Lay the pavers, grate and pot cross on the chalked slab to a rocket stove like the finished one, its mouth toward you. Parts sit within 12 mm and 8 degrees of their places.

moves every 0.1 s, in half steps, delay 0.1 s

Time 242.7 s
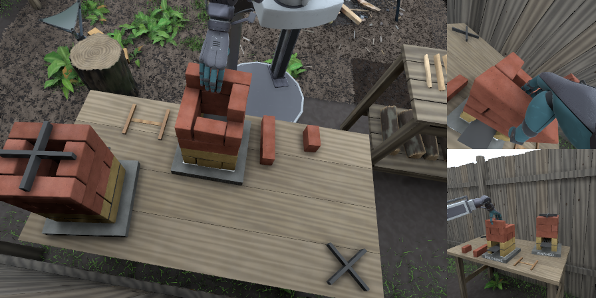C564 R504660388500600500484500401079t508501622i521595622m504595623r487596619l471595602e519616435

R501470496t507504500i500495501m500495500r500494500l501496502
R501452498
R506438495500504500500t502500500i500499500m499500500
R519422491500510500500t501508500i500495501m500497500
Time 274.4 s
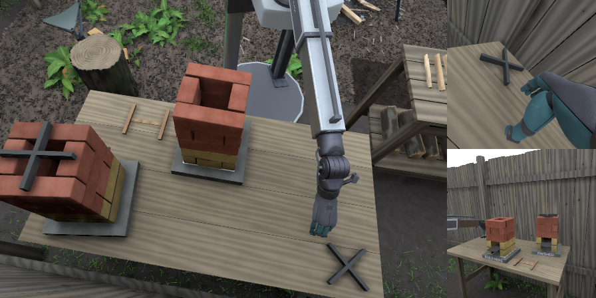C564 R593728294500600500501500400079t515501622i521594622m504594623r487595619l472594602e588673347

B520508500
B533513500
B543517500
B550520501
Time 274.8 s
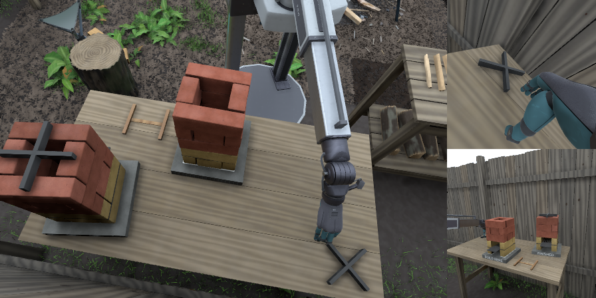C564 R597727287500600500501500400079t515501622i521594622m504594623r487595619l472594602e592674339

B554521501
B552521500
B547519500
B538515500
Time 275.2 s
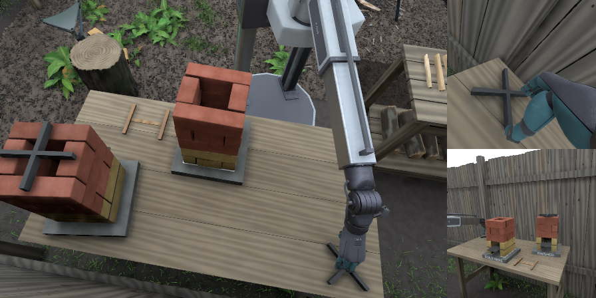C564 R611728266500600500501500400079t515501622i521594622m504594623r487595619l472594602e606673319

B526510500
B514505500
hold
hold
